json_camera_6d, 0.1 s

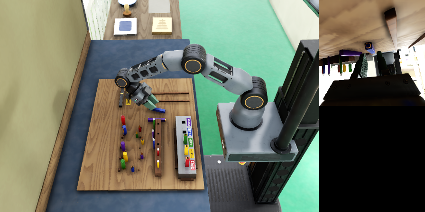R -30 -8 1426, 70 63 34, 32 -70 64, 27. Base. Camera 1088, -1 -68 -73
{"arm": {"position": [-0.030, -0.008, 1.426], "rotation": [-0.640, 0.343, 0.688, 0.316, -0.698, 0.643], "gripper": 0.027}, "base": [0.000, 0.000, 0.000]}

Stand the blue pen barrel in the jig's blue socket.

{"arm": {"position": [-0.030, 0.002, 1.437], "rotation": [-0.641, 0.343, 0.687, 0.316, -0.698, 0.643], "gripper": 0.027}, "base": [0.000, 0.000, 0.000]}
